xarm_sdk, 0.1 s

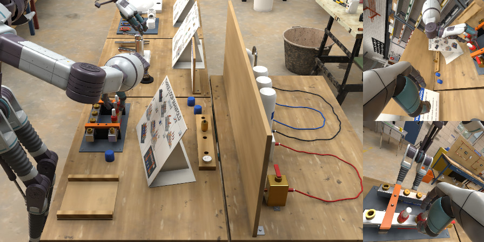R 462 -15 116, 0 -1 -100, -92 39 0, 36, tips 21 30 153, 30 86 155, 5 87 155. L 557 357 337, 45 13 -89, -54 83 -15, 42, tips 21 -27 153, 30 -89 154, 6 -89 154. Base. Camera 732 -1712 1185, 2 83 -56, 100 -2 1
right.set_servo_cartesian([462.2, -15.0, 115.8, -180.0, -0.3, -112.8])
right.set_gripper_position(259)
right.move_thumb(20.9, 29.6, 153.2)
right.move_index(30.1, 86.0, 154.7)
right.move_middle(5.5, 86.6, 154.6)
left.set_servo_cartesian([557.1, 357.1, 337.1, -170.4, 26.1, -142.7])
left.set_gripper_position(298)
left.move_thumb(21.2, -26.8, 153.0)
left.move_index(29.8, -88.9, 154.5)
left.move_middle(5.8, -89.1, 154.4)
base.move(0.0, 0.0, 0.0)

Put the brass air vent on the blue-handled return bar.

right.set_servo_cartesian([462.4, -16.4, 144.8, -180.0, -0.3, -112.8])
right.set_gripper_position(257)
right.move_thumb(21.0, 29.9, 152.8)
right.move_index(30.1, 85.9, 154.7)
right.move_middle(5.5, 85.8, 154.6)
left.set_servo_cartesian([579.9, 339.2, 329.0, -170.8, 25.6, -143.4])
left.set_gripper_position(314)
left.move_thumb(21.3, -25.6, 152.9)
left.move_index(29.8, -89.9, 154.4)
left.move_middle(5.8, -90.1, 154.4)
base.move(0.1, 0.1, 0.0)
